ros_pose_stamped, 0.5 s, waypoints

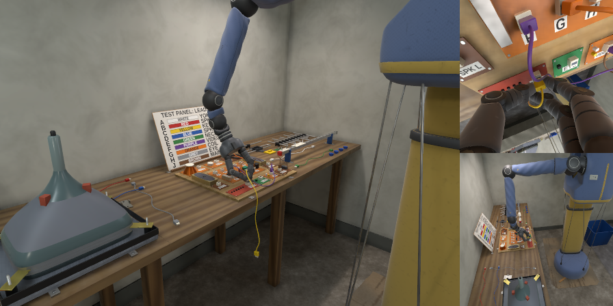R 189 -663 780, -19 51 -84, -93 17 32, 0, tips 0 -11 175, 15 20 179, -15 -2 173. Base. Camera 960 194 1232, -59 -75 -29, -78 62 0
pose: {position: {x: 0.1889, y: -0.6633, z: 0.7800}, orientation: {x: -0.584, y: 0.760, z: 0.273, w: 0.084}}
gripper: {position: 0.0000}
thumb: {thumb_x: 0.0000, thumb_y: -0.0109, thumb_z: 0.1746}
index: {index_x: 0.0152, index_y: 0.0203, index_z: 0.1795}
middle: {middle_x: -0.0152, middle_y: -0.0022, middle_z: 0.1731}
base: {forward: 0.0000, left: 0.0000, turn_left: 0.000}

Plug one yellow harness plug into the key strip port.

pose: {position: {x: 0.1892, y: -0.6592, z: 0.7748}, orientation: {x: -0.584, y: 0.760, z: 0.273, w: 0.084}}
thumb: {thumb_x: 0.0000, thumb_y: 0.0111, thumb_z: 0.1625}
index: {index_x: 0.0152, index_y: -0.0064, index_z: 0.1682}
middle: {middle_x: -0.0152, middle_y: -0.0111, middle_z: 0.1685}
